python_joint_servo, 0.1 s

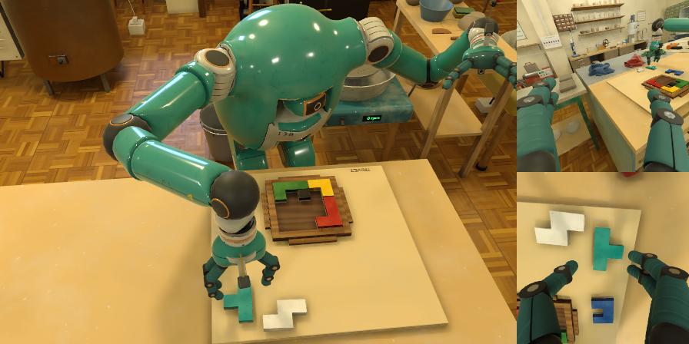R joints 107 76 -60 82 93 -100 131, 592 -341 70, 6 -1 -100, -18 -98 0, 72, tips 0 -45 145, 12 44 147, -12 44 147. L joints 14 53 61 137 -71 59 -116, 406 315 227, 75 -66 -7, -65 -72 -23, 126, tips 0 75 145, 12 -74 147, -12 -74 147. Torso joints 360. Base. Camera 950 -445 745, -65 25 -71, 37 93 0
right.servo_j([1.867, 1.327, -1.046, 1.424, 1.615, -1.741, 2.295])
right.gripper.move(0.072)
right.move_thumb(0.000, -0.045, 0.145)
right.move_index(0.012, 0.044, 0.147)
right.move_middle(-0.012, 0.044, 0.147)
left.servo_j([0.242, 0.932, 1.065, 2.383, -1.246, 1.032, -2.016])
left.gripper.move(0.126)
left.move_thumb(0.000, 0.075, 0.145)
left.move_index(0.012, -0.074, 0.147)
left.move_middle(-0.012, -0.074, 0.147)
torso.move(0.360)
base.move(0.000, 0.000, 0.000)

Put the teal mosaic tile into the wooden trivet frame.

right.servo_j([1.849, 1.296, -1.060, 1.338, 1.618, -1.753, 2.355])
right.move_thumb(0.000, -0.046, 0.145)
left.servo_j([0.242, 0.932, 1.066, 2.383, -1.245, 1.032, -2.017])
